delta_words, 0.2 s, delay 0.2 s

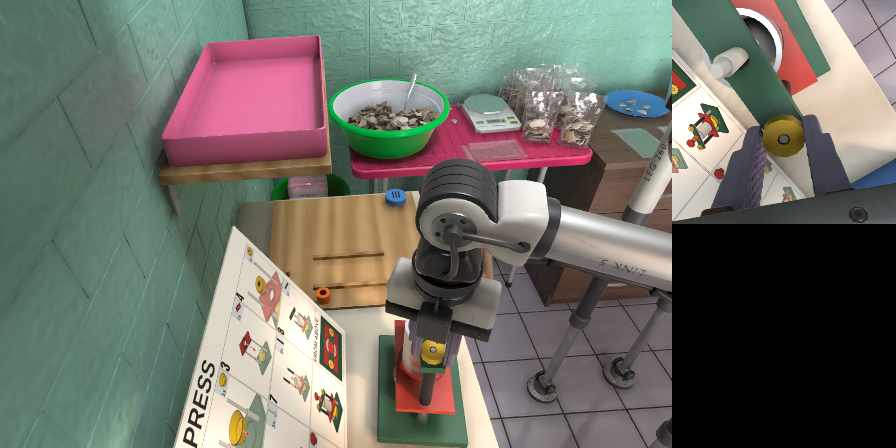R 95 475 311, 0 100 0, 92 0 -39, 28. Base. Camera 678, -3 65 76, 100 5 0

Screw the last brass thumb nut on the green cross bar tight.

R right 0 cw 51 close 10 B500500500
